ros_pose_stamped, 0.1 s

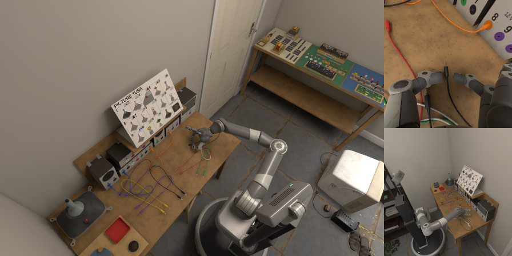R 614 -171 32, 47 45 -76, 78 -62 11, 20, tips 0 -23 158, 30 123 159, 0 20 160, -30 125 157. Camera 117 593 1460, 33 -49 -81, -77 -63 7
pose: {position: {x: 0.6144, y: -0.1707, z: 0.0320}, orientation: {x: -0.837, y: -0.423, z: -0.331, w: 0.103}}
gripper: {position: 0.0201}
thumb: {thumb_x: 0.0000, thumb_y: -0.0231, thumb_z: 0.1584}
index: {index_x: 0.0303, index_y: 0.1226, index_z: 0.1589}
middle: {middle_x: 0.0000, middle_y: 0.0204, middle_z: 0.1603}
ring: {ring_x: -0.0303, ring_y: 0.1248, ring_z: 0.1568}

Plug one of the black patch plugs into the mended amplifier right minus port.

pose: {position: {x: 0.6176, y: -0.1670, z: 0.0129}, orientation: {x: -0.839, y: -0.419, z: -0.332, w: 0.101}}
gripper: {position: 0.0200}
thumb: {thumb_x: 0.0000, thumb_y: -0.0231, thumb_z: 0.1585}
index: {index_x: 0.0303, index_y: 0.1252, index_z: 0.1564}
middle: {middle_x: 0.0000, middle_y: 0.0205, middle_z: 0.1604}
ring: {ring_x: -0.0303, ring_y: 0.1251, ring_z: 0.1572}
